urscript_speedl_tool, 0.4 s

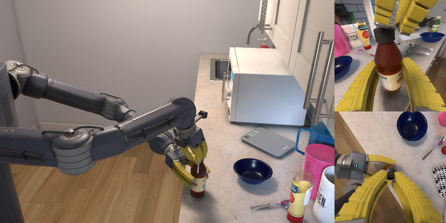R 107 667 980, 28 92 26, 69 0 -72, 12. L 121 763 983, 61 21 -76, -78 0 -63, 56. Camera 1750, 0 44 90, 100 0 0

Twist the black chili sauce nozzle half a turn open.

speedl(in_tool([0.001, 0.007, -0.002, 0.23, 0.00, -0.61]), a=5) # right
rq_move(255) # right
speedl(in_tool([0.000, 0.000, 0.000, 0.00, 0.00, 0.00]), a=5) # left
rq_move(137) # left
